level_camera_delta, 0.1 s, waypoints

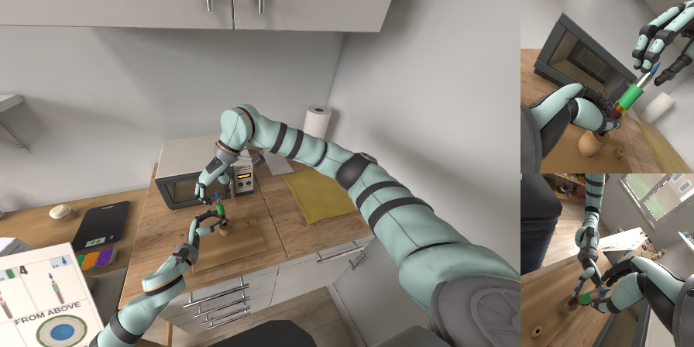R -107 354 307, 5 100 1, -86 5 -50, 33, tips 13 16 104, 20 62 105, 5 62 105. L -108 449 308, 84 7 54, 54 0 -84, 10, tips 13 -26 106, 18 -50 104, 4 -49 102. Base. Camera 674, 1 66 75, 100 -2 0

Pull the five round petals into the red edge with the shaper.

R501470500500500500499t500500500i500499500m500500500 L500500500500501500490t501480493i500509497m500508496 B501499500
